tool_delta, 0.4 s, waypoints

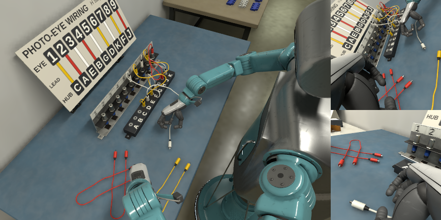R 19 863 536, -1 82 -57, -100 0 3, 13, tips 17 27 106, 17 67 107, 6 44 74. L -71 716 242, 0 100 0, 32 0 -95, 14, tips 17 -27 106, 17 -67 107, 6 -43 74. Base. Camera 909, 0 80 60, 100 0 0

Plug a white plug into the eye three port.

R513501568501500499501t500500500i500499500m500500500 L500500500500500500501t500500500i500500500m500500500 B500500500
